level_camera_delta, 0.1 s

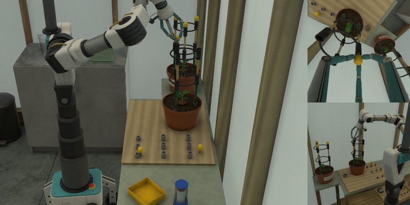R 121 789 1901, 39 90 21, -2 -22 98, 22, tips 0 -19 198, 14 8 199, -15 9 199. Base. Camera 2074, 0 52 85, 100 0 0

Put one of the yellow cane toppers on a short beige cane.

R500516500500500500485t500514496i483487492m518489493
